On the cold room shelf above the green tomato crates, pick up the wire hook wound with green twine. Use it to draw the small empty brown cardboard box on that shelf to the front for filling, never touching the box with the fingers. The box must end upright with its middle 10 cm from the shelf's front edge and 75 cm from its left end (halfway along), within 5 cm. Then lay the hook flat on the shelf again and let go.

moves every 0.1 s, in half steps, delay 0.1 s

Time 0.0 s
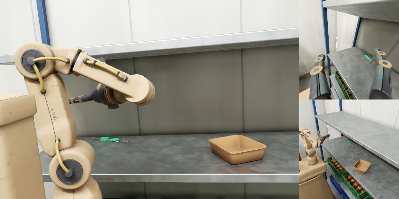C508 R455517423434507575573480566106t500437622i510562623m490562623e444493376

R503500503
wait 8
R504500504
R505504517499502499500t500506500i500494500m500494500
R505508534497504497500t500512500i500489500m500489500
R508512551496506496500t500511500i500489500m500489500
R510516565493508496500t500510499i500490499m500490499
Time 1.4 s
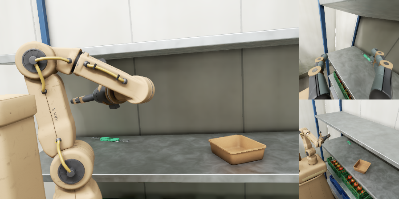C508 R456518428435509576573480565095t500445623i510554624m490554624e444493375

R513518579492510494500t500507500i500490499m500490499
R513520588490512493500t500506499i500489495m500489495
R514526595489514491500t500505499i500488490m500488490
R516530599489516491500t500506497i500487487m500487487
R514534601489516491500t500507494i500489490m500489490
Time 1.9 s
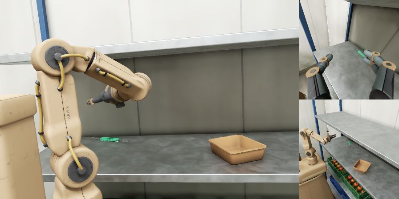C508 R458524451443520580577480560066t500456622i510536617m490536617e451492375

R514536601487516490500t500508491i500496495m500496495
R516540599487518490500t500511488i500497498m500497498
R514542598487518490500t500510491
R514544598485518490500t500507499i500497499m500497499
R514548595485518490500t500505504i500491497m500491497
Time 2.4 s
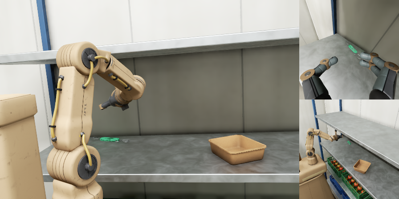C508 R462535478457534583583480551043t500470609i510528609m490528609e461493387

R514552592485518490500t500495503i500499500m500499500
R513556591483518491500t500499497
R512560586482520490500t500500496
R512562581482520490500
R510558571482518493500t500502499i500497499m500497499
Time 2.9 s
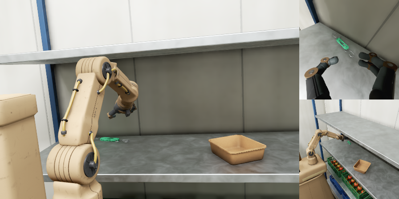C508 R465550502474551582589481540041t500471609i510526609m490526609e464501406

R508554560483518494500i500501500m500501500
R506550547483516494500
R505548540485514496500
R504546533485514496500
R502542525487514496500
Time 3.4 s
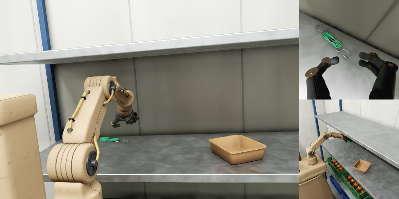C508 R466565516488564575594482530040t500472608i510526609m490526609e463514421

R503536517489512497500
R503528511490508498500
R503514506494506500500
R504504501
hold
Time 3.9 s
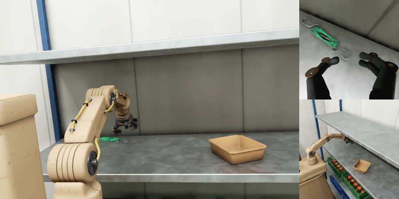C508 R466572520495571570596482524040t500472608i510527609m490527609e462523427

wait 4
R504500499
hold
hold
hold
R517508526508500500500
R529516550517500500500
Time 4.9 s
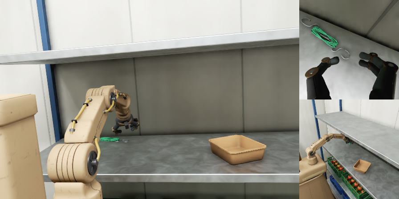C508 R467572519495571570596483524040t500472608i510527609m490527609e462523427

R532526556524500502500
R529530547528498503500
R522530534527500502500
R514532520523500500500
R508534509
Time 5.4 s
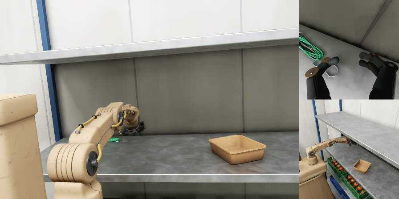C508 R473578532494555583596480520040t500472608i510527609m490527609e466539433

R507532502503502500500
R496518490497502500500
R488506479492500500500
R481504466486500500500t500499500
R475504457484500498500
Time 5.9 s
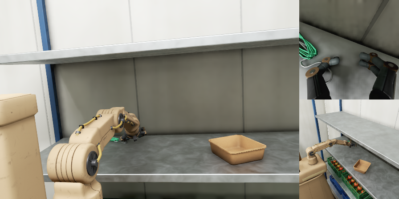C508 R473584531494553585596479519039t500473608i510527609m490527609e466539433

R471504450482500498500t500498500
R471502450479498498500
R477500456482498498500
R482498464486500500500
R490488479492500500500t500501500
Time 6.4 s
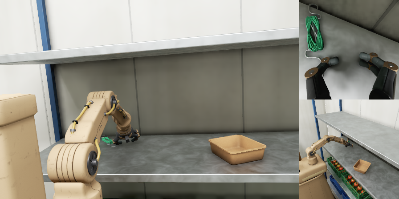C508 R466585520495565576596481523040t500472608i510527609m490527609e461524428

R497474491
R501458499
R497450503
R470456515506500500500
R442466529510498502500
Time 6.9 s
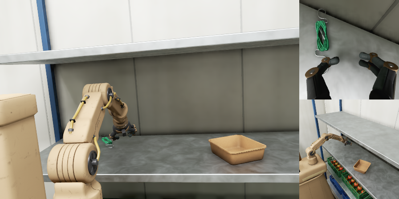C508 R464578516495569572595482524040t500473608i510527609m490527609e460519425

R429474530514496503500
R429480524517496503500
R450498523516498502500
R477514522510498502500
R493514515506498500500
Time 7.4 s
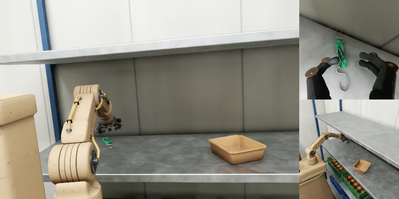C508 R447571523493559580595480523040t500473608i510527609m490527609e453521427

hold
hold
R501500499
hold
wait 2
R487514521500496500500
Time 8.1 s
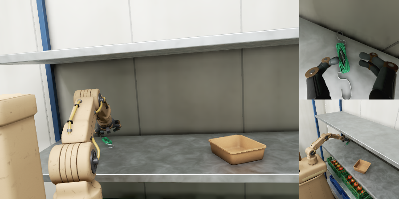C508 R445573525492557582595479523040t500473608i510527609m490527609e452523428

R473530538500492500500
R477544534500488500500
R484548521501486501500
R493542510
R500532503
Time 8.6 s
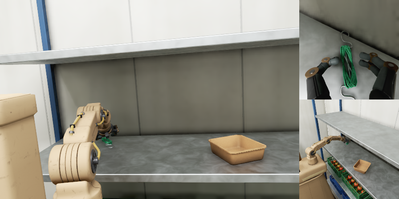C508 R440581532486558581593479531040t500473608i510527609m490527609e451538434

R503518500
hold
Rt500499500
hold
Rt500502500i500497500m500497500
Rt500508500i500492500m500492500
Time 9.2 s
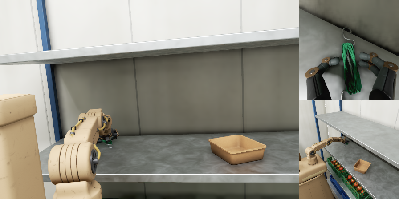C508 R440585532485557581593481532039t500473608i510527609m490527609e451542434

Rt500511500i500488500m500488500
Rt500511500i500489500m500489500
Rt500506500i500495500m500498500
Rt500496499i500501500
Rt500498499i500501500m500496498
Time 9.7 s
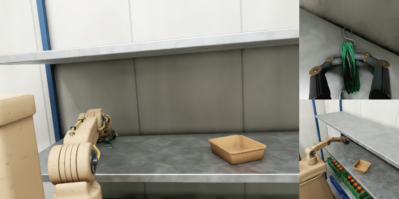C508 R439585532484557581593480532023t500480609i510515609m490520610e451542434

Rt500500498i500498499m500494497
Rt500502499
Rt500503499
Rt500505499i500496499m500493499
Ri500496499
hold
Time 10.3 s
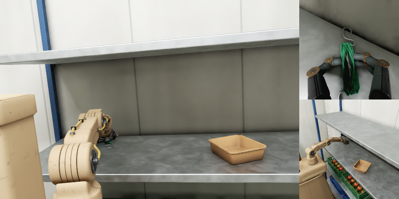C508 R440585532485557581593480532023t500479607i510513608m490518609e451542434

R503502500t500506499m500492498
R509488497500500497500i500498500
R514472492499500493500t500506498
R523460483499502484500t500505498i500499500
R534456472498504475500t500503499i500501501m500493498
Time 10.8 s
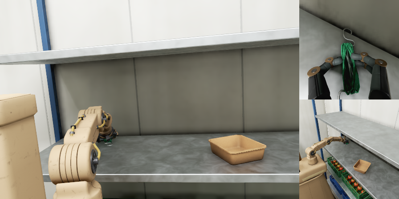C508 R441582531486558580592478532020t500480608i510510607m490518610e452538433

R549454461495506469500t500502499i500502501m500494498
R563456450492506466500t500503499
R574458444491504467500t500504498i500501500m500493497
R580462442489504472500i500499499
R581468440489504474500t500506497
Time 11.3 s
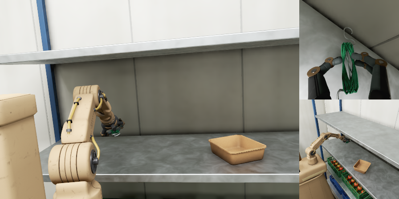C508 R455571520506563578584455531021t500479609i510511608m490518610e453518425

R583472442488504476500i500498499m500492497
R586474442486504477500
R587474440488502479500
R587478440486502480500
R586480442486502483500
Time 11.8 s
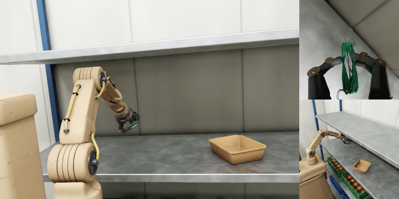C508 R477563504521567571573441534020t500479608i510509607m490518610e459506414

R586480442486502483500
R589480442486502483500
R590482440486502486500
R590484440485502487500
R589484442485502487500
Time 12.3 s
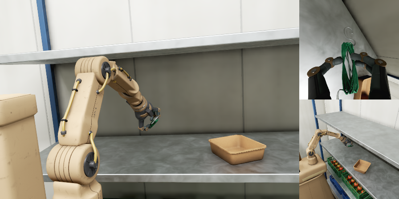C508 R498558490532571563565435540020t500479608i510509607m490518610e464501405

R590484443485502487500
R590486443485500487500
R590488443486500488500
R590488443486500488500
R591488445485502490500
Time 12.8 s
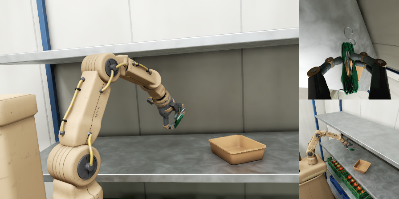C508 R523554472540575553557434550020t500479608i510509607m490518610e470500400

R591488445483502491500
R591490445483500491500
R591492445483498491500
R591492445483500491500
R590494446485500493500
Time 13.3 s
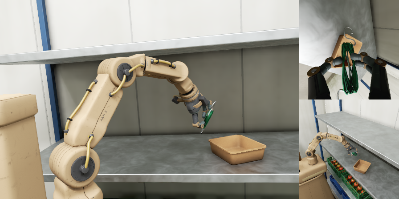C508 R547551457546578542551438560020t500479608i510509607m490518610e480503399

R584496449489500494500
R570498457493500496500
R553500468
R530500482t500505499
Rt500503499i500502501m500494497
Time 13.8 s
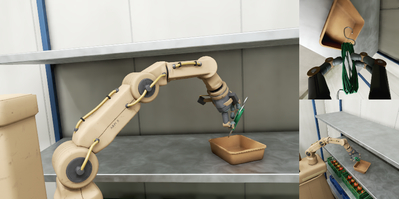C508 R566550445549580535548442565020t500479608i510509607m490518610e493514399

Rt500502499
R500500503499500499500
Rt500503499m500495498
hold
R500500500
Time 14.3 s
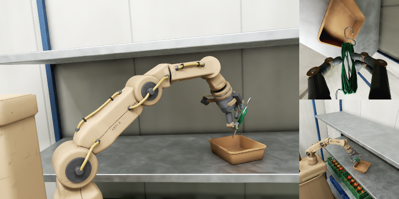C508 R569550443549580535548442566021t500478609i510511608m490517609e494515399

hold
R501508504497498500500
R503522509494492497500
R503532514492484494500
R498534518487480493500
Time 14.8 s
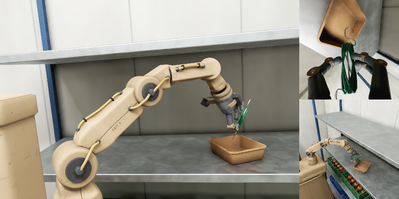C508 R569552444549580534546443568021t500478609i510511608m490517609e495515399

R488532520485476493500
R477526519483474491500
R467514512486478491500
R460504505490484493500
R456500495494488497500
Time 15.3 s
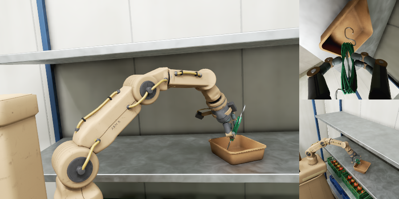C508 R564560448548581534525450583021t500478609i510511608m490517609e492513401

R455500491497492500500
R452500488t500504498
R449500488499496501500t500505498
R444500485499494501500
R439502484500494500500
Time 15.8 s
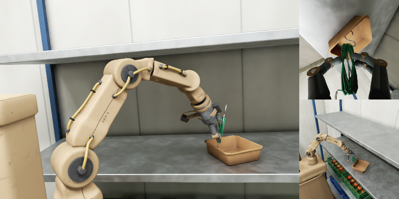C508 R552560446547581535518452586021t500478609i510511608m490517609e482503396

R437502484501494501500t500505498i500499500m500494498
R441502485500494503500t500506497
R448502487i500499499m500493498
R459500490499496501500t500506497i500499499
R473500495m500492497
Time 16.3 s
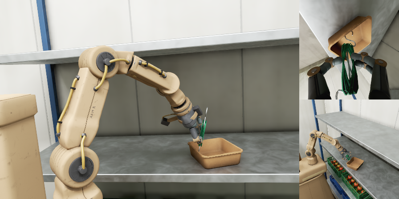C508 R537560442546580538514451586020t500479609i510510608m490517610e470496389

R489502500t500505498m500493497
Rt500503499i500501501m500494498
Ri500502501
R503500500
hold
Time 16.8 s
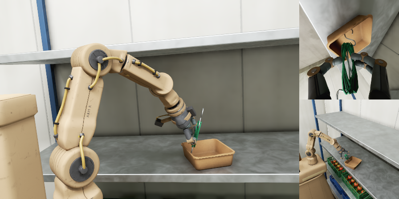C508 R531560440545581538513452587021t500479609i510510608m490518610e467495388

hold
R515494510507500504500
R529490519515502510500
R529488522524504516500
R521488522529504519500
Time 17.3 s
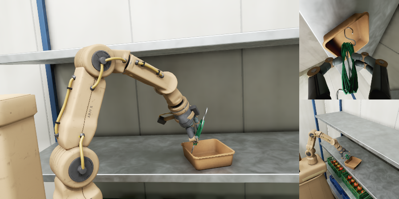C508 R534559442542580542516448584021t500479609i510511608m490518610e470496389

R510488524529502522500
R498490527527502524500i500499500
R487494530524502527500i500500501
R475500535522502529500
R464506538522500531500
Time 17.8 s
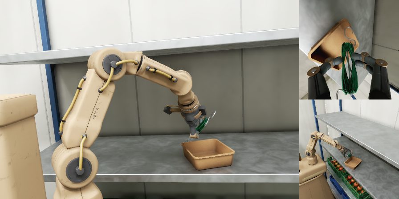C508 R535556449526575561531434568021t500479609i510511608m490518610e476498390

R456510540518498533500i500500499
R448516542516498534500
R441520543512498536500t500504498i500499499
R436524543511498537500t500505498m500493498
R433528543508498537500i500498499m500493497
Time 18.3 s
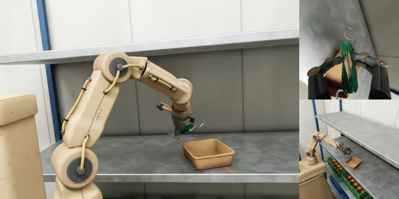C508 R523558459506569572550435558021t500479609i510511608m490518610e478500393

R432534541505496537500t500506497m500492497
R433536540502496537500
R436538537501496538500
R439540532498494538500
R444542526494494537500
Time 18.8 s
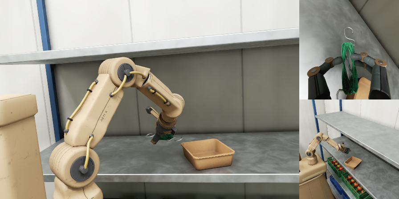C508 R503568471479562575570455556020t500479608i510509607m490518610e480504400

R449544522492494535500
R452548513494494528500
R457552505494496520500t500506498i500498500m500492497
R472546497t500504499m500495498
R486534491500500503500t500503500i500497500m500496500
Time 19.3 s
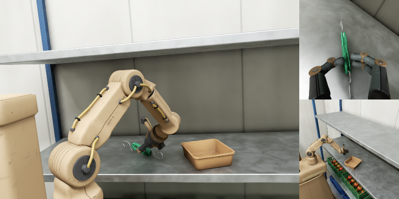C508 R488580476459558571576479561011t500484606i510509607m490511608e484511408

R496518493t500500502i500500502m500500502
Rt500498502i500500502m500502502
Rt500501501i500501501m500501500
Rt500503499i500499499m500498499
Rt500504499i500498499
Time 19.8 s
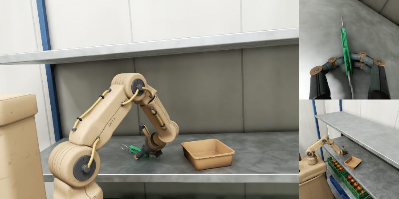C508 R486585475458557571576480561010t500485608i510508609m490510609e485513409

Rm500498500
Rt500501500i500499500m500499500
Rt500499500i500501500m500501500
Rt500498500m500502500
Rt500497500i500502500m500503500
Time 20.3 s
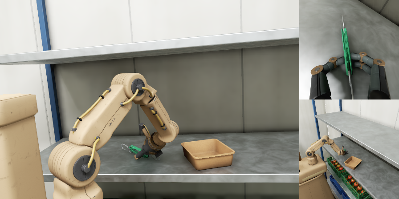C508 R486585475458557571576480561009t500486608i510508609m490510609e485513409

Rt500497500i500503500m500503500
Rt500495500i500508500m500506500
Rt500491500i500513500m500511500
Rt500489501i500513500m500512500
hold
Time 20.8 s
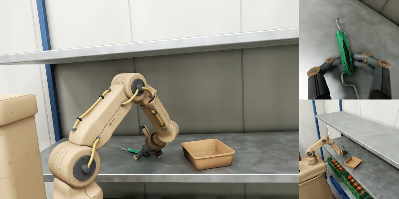C508 R486585475458557571576480561025t500479608i510518609m490518609e485513409

Ri500505500
Rt500500501
Rt500501499
hold
Rt500501499
R503490500
R503470497
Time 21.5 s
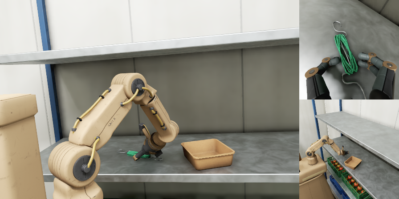C508 R486585475458557571576480561037t500473608i510525609m490525609e485513409

R507452490
R513436479
R517434472
R520442469
R516462476
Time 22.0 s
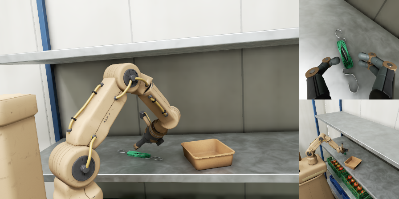C508 R488571471458557571577480561036t500474608i510525609m490525609e481506402

R509484489
hold
hold
R500500503
hold
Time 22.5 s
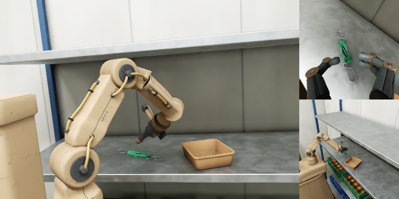C508 R491566467458557571576480561036t500474608i510525609m490525609e480504399

R501500501
hold
hold
hold
hold
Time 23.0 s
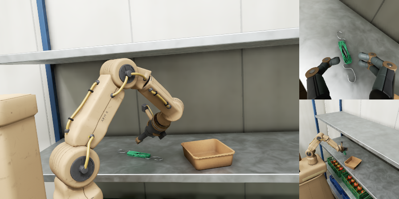C508 R490566467458557571576480561036t500474608i510525609m490525609e480504399

hold
hold
hold
hold
hold
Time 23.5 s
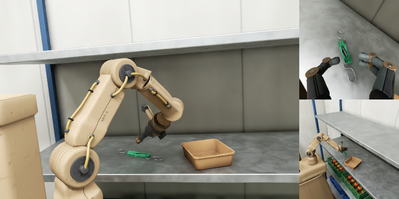C508 R490566467458557571576480561036t500474608i510525609m490525609e480504399

done
